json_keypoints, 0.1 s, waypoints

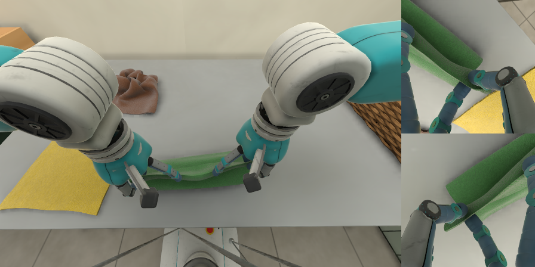R 282 -106 100, 0 0 -100, 95 31 0, 1, tips 0 -10 121, 76 0 121, 0 4 118, -76 0 121. L 251 123 99, 0 2 -100, -100 5 0, 1, tips 0 9 120, 75 0 122, 0 -5 118, -75 0 122. Base. Head 0 54. Camera 149 0 395, 58 0 -81, 0 -100 0
{"right": {"points": [282.7, -105.7, 219.7, 272.5, -109.0, 99.7, 292.1, -102.6, 99.6], "thumb": [0.0, -9.9, 120.7], "index": [75.9, 0.0, 121.4], "middle": [0.0, 4.1, 118.1], "ring": [-75.5, 0.0, 121.5]}, "left": {"points": [251.4, 121.1, 219.3, 241.1, 123.5, 99.3, 261.6, 122.4, 99.3], "thumb": [0.0, 9.4, 120.2], "index": [75.3, 0.0, 121.5], "middle": [0.0, -4.6, 118.4], "ring": [-75.2, 0.0, 121.5]}, "base": [0.0, 0.0, 0.000], "head": [-0.001, 0.950]}

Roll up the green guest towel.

{"right": {"points": [266.5, -107.0, 199.0, 256.4, -111.4, 79.1, 275.3, -104.8, 78.9], "thumb": [0.0, 8.2, 107.9], "index": [76.7, 0.0, 121.5], "middle": [0.0, -18.3, 99.2], "ring": [-77.3, 0.0, 121.5]}, "left": {"points": [235.4, 119.2, 198.2, 225.2, 121.6, 78.2, 245.2, 120.3, 78.1], "thumb": [0.0, -7.8, 108.0], "index": [74.9, 0.0, 121.7], "middle": [0.0, 18.6, 99.5], "ring": [-75.7, 0.0, 121.8]}, "base": [0.0, 0.0, -0.001], "head": [0.001, 0.940]}
